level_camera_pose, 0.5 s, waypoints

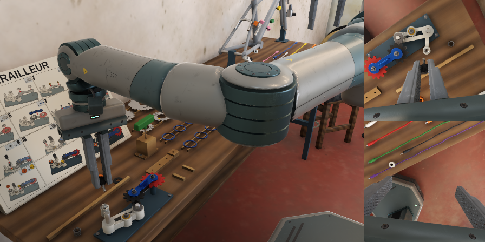R 606 314 1490, 0 100 0, 93 0 37, 128. L -171 450 594, 5 99 -9, -85 0 -53, 15. Base. Camera 1323, 0 46 89, 100 0 0
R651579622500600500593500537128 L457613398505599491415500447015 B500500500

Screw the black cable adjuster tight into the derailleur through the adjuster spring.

L459613394482596521424500435000
